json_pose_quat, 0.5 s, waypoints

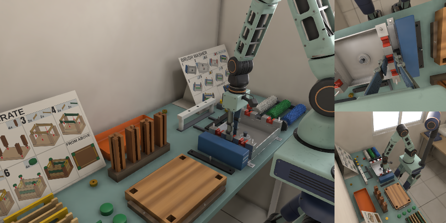R 341 -47 80, 0 0 -100, 0 100 0, 20. Base. Camera -110 820 654, 61 -66 -45, -73 -68 0
{"arm": {"position": [0.341, -0.047, 0.080], "rotation": [0.002, 0.001, -1.000, 0.001], "gripper": 0.020}, "base": [0.000, 0.000, 0.000]}

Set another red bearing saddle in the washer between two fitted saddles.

{"arm": {"position": [0.341, -0.047, 0.079], "rotation": [0.002, 0.001, -1.000, 0.000], "gripper": 0.036}}
